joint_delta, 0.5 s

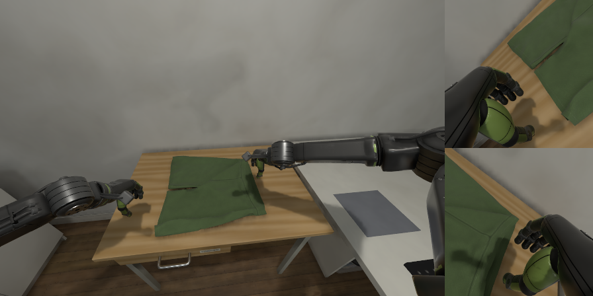R joints 105 46 -122 105 -130 49 -98, 558 -204 972, 7 3 -100, 100 -1 7, 49, tips 15 15 124, 21 79 125, 4 79 125, -13 80 122, -27 81 109. L joints 62 71 -70 126 51 -65 51, 441 259 973, 0 1 -100, -99 16 0, 50, tips 15 -14 125, 21 -79 125, 4 -79 126, -13 -79 122, -28 -81 109. Torso joints 467. Base. Head -6 38. Camera 109 -9 1449, 79 -9 -61, -11 -99 0

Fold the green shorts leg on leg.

R539531502612529577514499t500501500i500500500m500500500r501500500l500499500 L537360485495436347645501t500499500i500501500m500500500r500500500l500500500 T502 B500500500
